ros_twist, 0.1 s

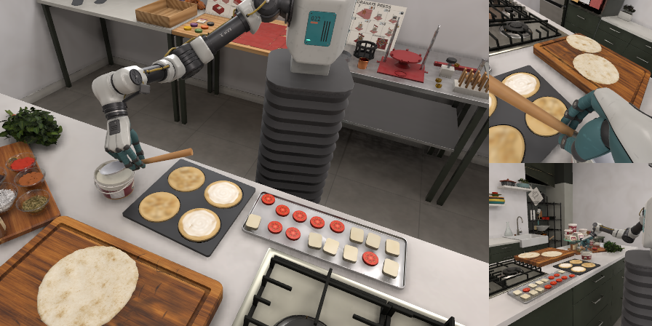R 509 -495 118, -3 37 -93, 100 8 0, 11, tips 16 32 124, 25 58 126, 7 59 125, -10 43 56, -22 42 51. Base. Camera 1224 -161 758, -77 -4 -64, -10 99 6

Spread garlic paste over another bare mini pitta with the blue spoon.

twist: {linear: {x: -0.003, y: 0.019, z: -0.012}, angular: {x: 0.00, y: 0.00, z: 0.00}}
gripper: {position: 0.000}
thumb: {thumb_x: 0.000, thumb_y: 0.000, thumb_z: 0.000}
index: {index_x: 0.000, index_y: 0.000, index_z: 0.000}
middle: {middle_x: 0.000, middle_y: 0.000, middle_z: 0.000}
ring: {ring_x: 0.000, ring_y: 0.000, ring_z: 0.000}
little: {little_x: 0.000, little_y: 0.000, little_z: 0.000}
cmd_vel: {linear: {x: 0.000, y: 0.000}, angular: {z: 0.00}}
